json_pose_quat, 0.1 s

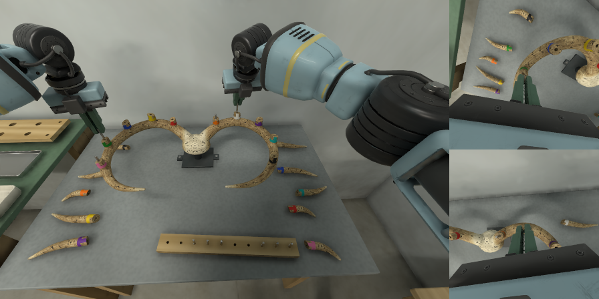R 734 -44 220, 40 9 -91, 20 -98 -1, 5. L 595 352 218, 0 0 -100, 30 -95 0, 4. Base. Head 0 46. Camera 200 0 537, 70 0 -72, 0 -100 0
{"right": {"position": [0.734, -0.044, 0.220], "rotation": [0.024, -0.973, -0.097, -0.206], "gripper": 0.005}, "left": {"position": [0.595, 0.352, 0.218], "rotation": [0.002, -0.989, -0.150, -0.001], "gripper": 0.004}, "base": [0.000, 0.000, 0.000], "head": [-0.002, 0.798]}

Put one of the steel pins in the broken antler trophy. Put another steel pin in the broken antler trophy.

{"right": {"position": [0.735, -0.044, 0.215], "gripper": 0.000}, "left": {"position": [0.595, 0.352, 0.212], "gripper": 0.000}}
